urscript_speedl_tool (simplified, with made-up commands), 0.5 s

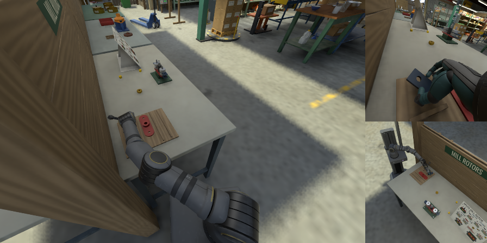R -338 636 561, -51 85 12, 23 0 97, 20, tips 14 16 91, 14 58 92, 5 37 54. Base. Head -6 49. Camera 669, 0 75 66, 100 0 0

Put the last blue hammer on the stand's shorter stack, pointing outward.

speedl(in_tool([0.015, 0.000, -0.026, 0.00, 0.00, 0.00]), a=5)
rq_move(240)
set_thumb([0.000, 0.000, 0.000])
set_index([0.000, 0.000, 0.000])
set_middle([0.000, 0.000, 0.000])
set_base([0.000, 0.000, 0.000])
set_head([0.00, 0.00])
